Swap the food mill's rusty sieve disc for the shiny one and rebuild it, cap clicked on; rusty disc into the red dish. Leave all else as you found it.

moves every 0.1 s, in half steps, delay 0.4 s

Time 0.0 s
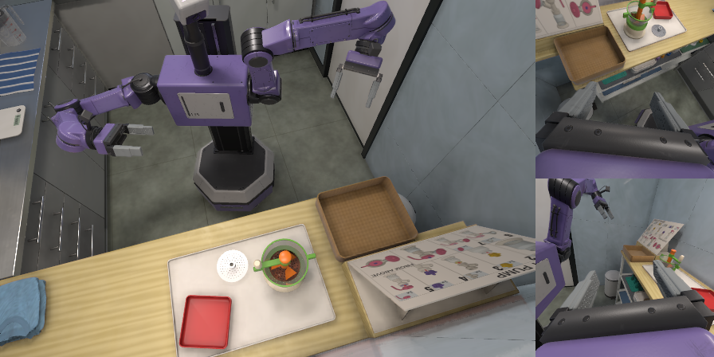C563 R403676378600507495498467406094e303713438 L553667401474573437407497535094e486646437

hold
R500496500 L500496500
R500486500e500486500 L500486500e500486500
R500470500e500470500 L500470500e500470500
R500452500e500454500 L500454500e500454500
R500438500e501444498 L500440500e501444506
R500432500e502440497 L500432500e502440508
R500436500e501440498 L500434500e501440506
R500442500e500442500 L499440502e502442501
R500444500e500444500 L499444502e500444500
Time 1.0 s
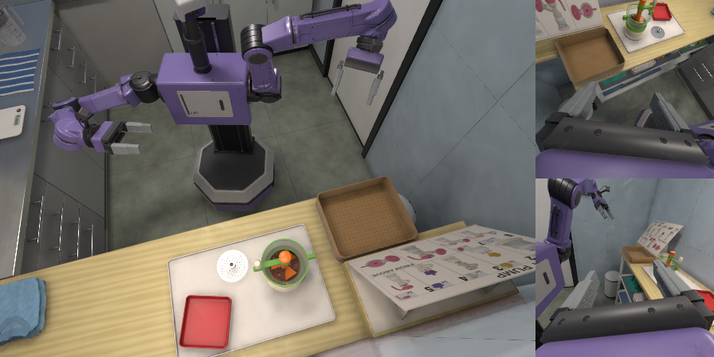C563 R403671378600507495498467406094e304707438 L553662401474573437407497535094e486640437

R500444500e500446500 L500446500e500444500
R502442501e500444500 L500442500e502444501
R502444501e500446500 L502444501e500444500
R500446500e499444502 L502444501e501444498
R500444500e500444500 L500444500e500444500
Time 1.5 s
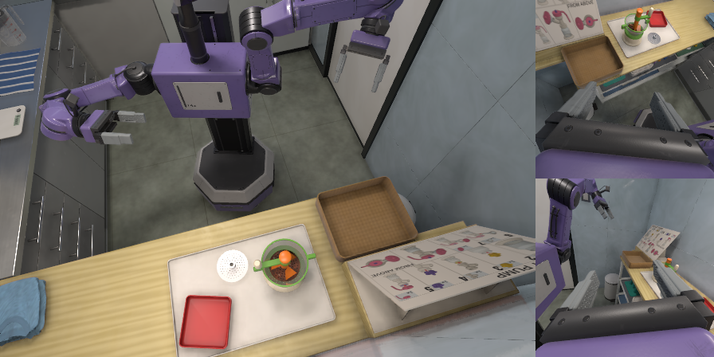C563 R403659377600507495498467406094e304695438 L553649401474573437407497535094e486628438

R500446500e499444502 L500446500e499444497
R500452500e498446503 L500452500e497446493
R499464502e497454505 L500464500e496454491
hold
hold
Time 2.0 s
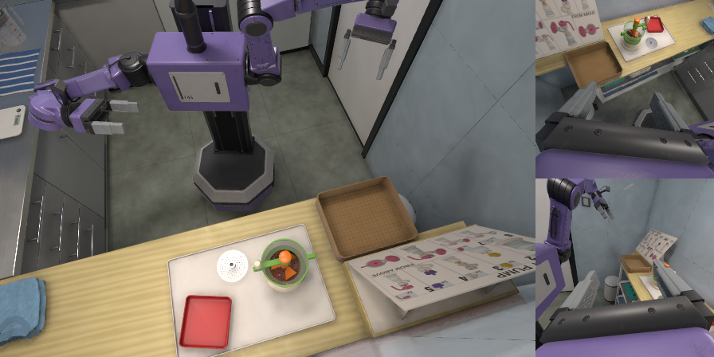C563 R403647378600507495498467406094e304684438 L553638401474573437407497535094e486617438

hold
hold
hold
hold
B503500505
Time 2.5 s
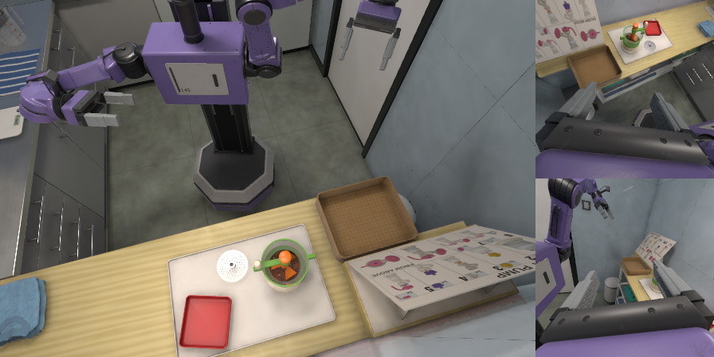C563 R403642378600507496498467406094e303678439 L553633401474573437406497535094e486611437

B510500517
B521501534
R504502493 L503502495 B531501551
R507502490 L504504493 B538502562
L505502496 B542503569
B544503572
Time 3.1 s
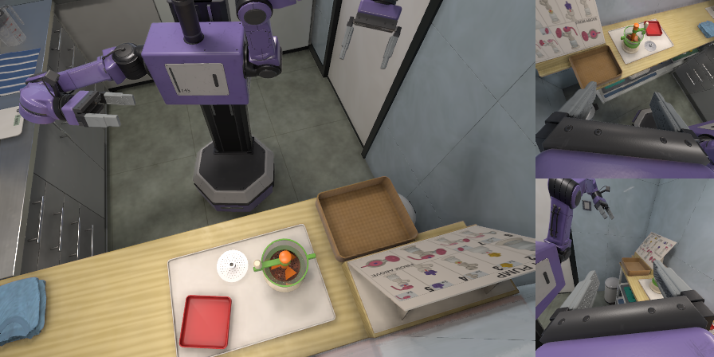C563 R406641375600507498501467406094e305678429 L555632403476573436406497533094e488611435

R503498503 B543503568
B538502560
B531502549
B521501534
L496498505 B511500518
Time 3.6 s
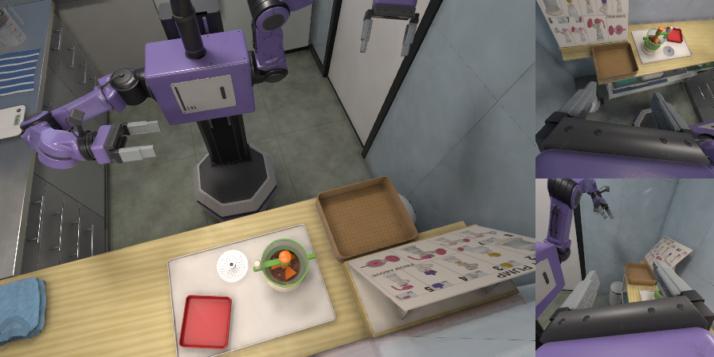C563 R434642350597507522523467408094e324678378 L573632412491573432401497510094e500611429

R495496506
R492498506 L494498502
hold
L500500497
hold
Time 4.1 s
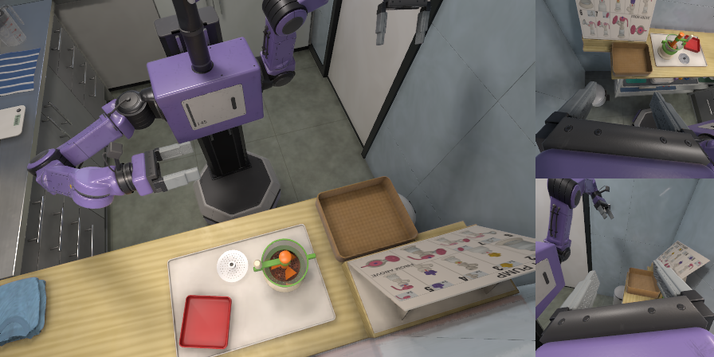C563 R452642340594507535535467412094e336678357 L582633419500573432400497496094e505611427

hold
hold
hold
hold
hold
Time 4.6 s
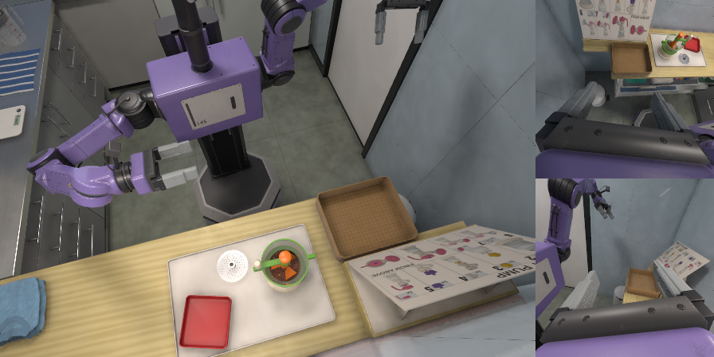C563 R451642340594507534535467412094e336678358 L581633419500573432400497497094e505611427

hold
L501502494
L506506484497502502500
L513512463494504502500
L521518443490504503500e512502499
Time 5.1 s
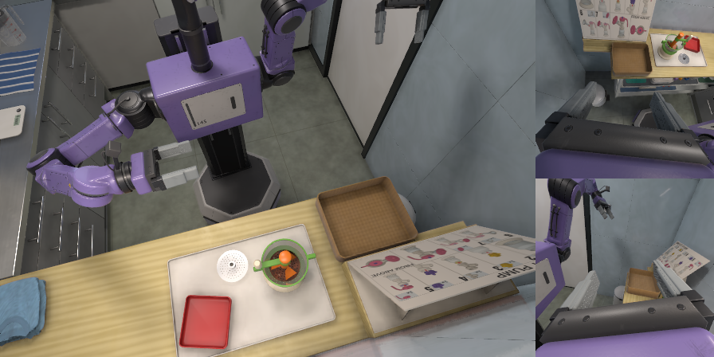C563 R451642340594507534535467412094e336678358 L581632420500573432400497496094e505611427

L526526423486506505500e513502498
L529536403483506507500e516502498
L530544385480508507500e521504495
L531554365479508508500e523506491
L526564348477506509500e525508490
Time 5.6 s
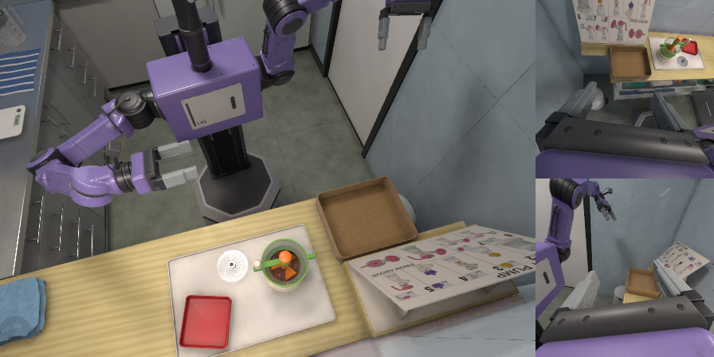C563 R451642340594507534535467412094e336678358 L584635412497570429400495499094e506612426

L517574332475504510500e526508489
L506582320477504512500e528510487
L493590313478502511500e528510487
L477598307481500511500e529512486
L456604305483498510500e528512487
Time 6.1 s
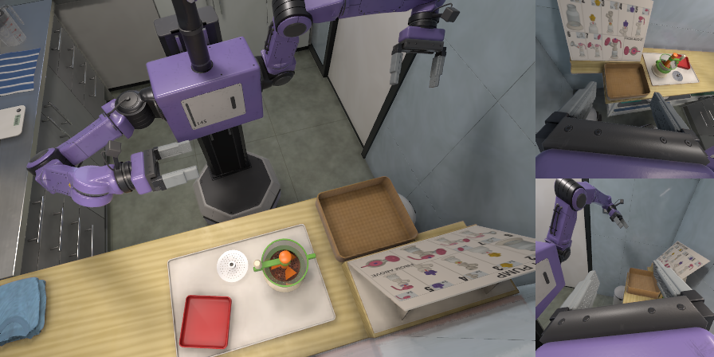C563 R451642340594507534535467412094e336678358 L589646385489559420401489505094e511613425

L434606306485496511500e526512489
L411604311489496508500e525512490
L392600322e523512488
L382594339498494501500e522512489
L380586360505490494500e517510490
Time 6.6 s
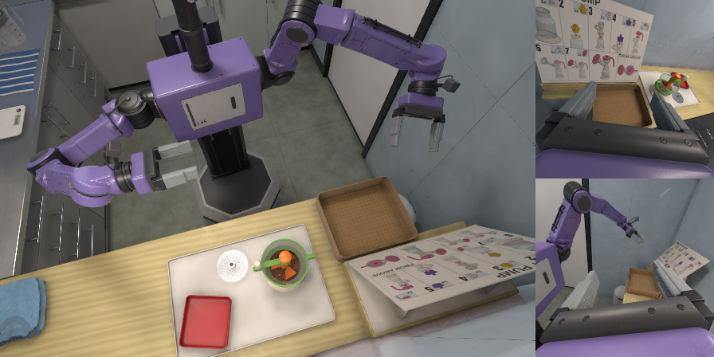C563 R451642340594507534535467412094e336678358 L584665347484547413402482508094e517615422

L385576381510488490500e513510491
L391564403514486485500e513508491
L397552419514486482500e511508492
L402540435513486481500e511508492
L404528446512486479500e510508493
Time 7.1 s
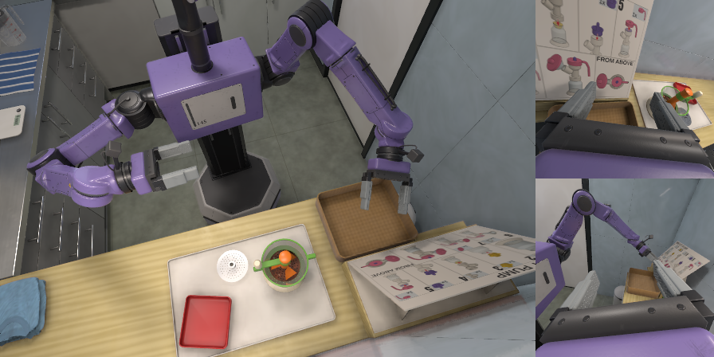C563 R451642340594507534535467412094e336678358 L563684315488546412402482504094e522618420

L406516459512488479500e511508495
L412504470510488480500e509506496
L420494478509488481500e509506496
L428486485507488483500e508504497
L435484492507490485500e508504497
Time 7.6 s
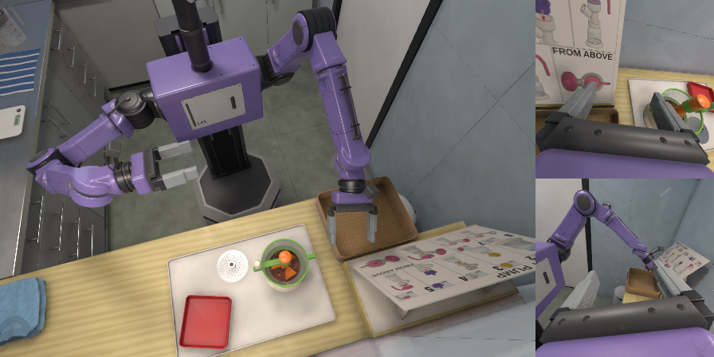C563 R451642340594507534535467412094e336678358 L543692301503555416400495493094e524619418

L443482496506492488500e506504498
L451480501505492489500e506504498
L460480502503494490500e506504498
L470484502503494493500e504502499
L477488502e504502499
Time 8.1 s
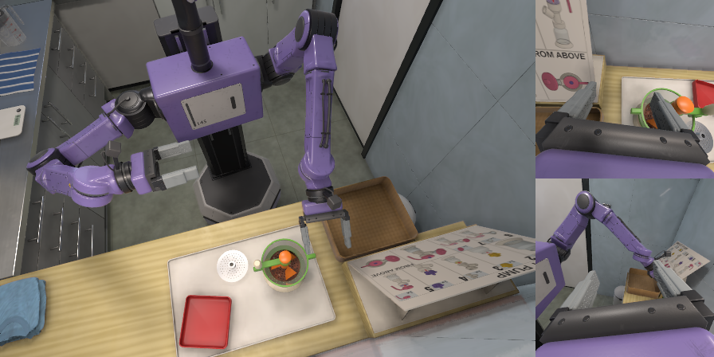C563 R451642340594507534535467412094e336678358 L529690298516558420401507486094e525620417

L487492502e502502499
Le501500502
hold
hold
hold
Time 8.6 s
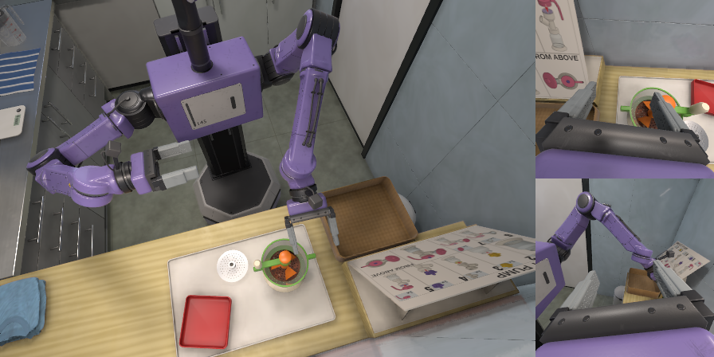C563 R451642340594507534535467412094e336678358 L522687299521559422402512482094e526621417

R509522481499502506460 L484492494513502505460
R518546463501506512460 L463488487530506511460
R529576437502510520460 L431488476550510518460
R537598422503512525480 L406496469565516525489
R542610411504514529500 L402502470565518525500
R542616408504514529500 L412504477552516521500
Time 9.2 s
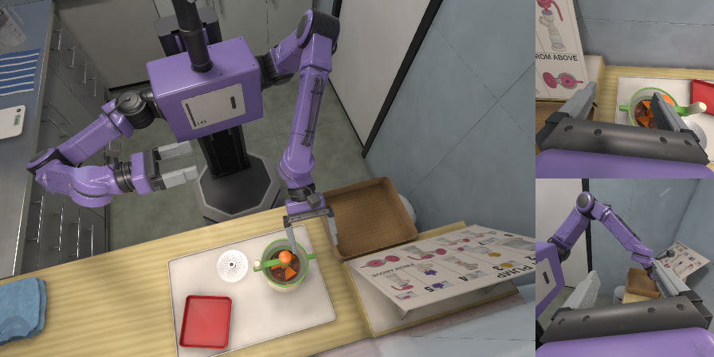C563 R452643339594508534535467412061e336678357 L521686298521561424402512483073e527622416

R541616409507514530500 L442502488532512514500
R541616409507516530500 L470500497516506508500
R543614410508516529500
R543614410508516529500 L498500501
R542616408511516529500
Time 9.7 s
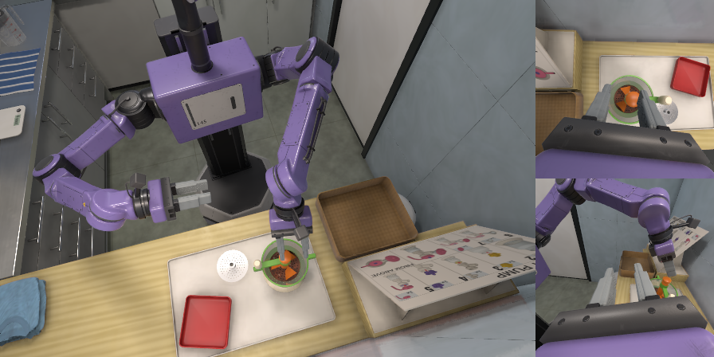C563 R459663323593524527532476409034e343680351 L505685293505587451400502494047e523634400

R540616408513514528500
R540614408513514528500
R540610412511514526500
R535594426511514522500
R527574441509512516500
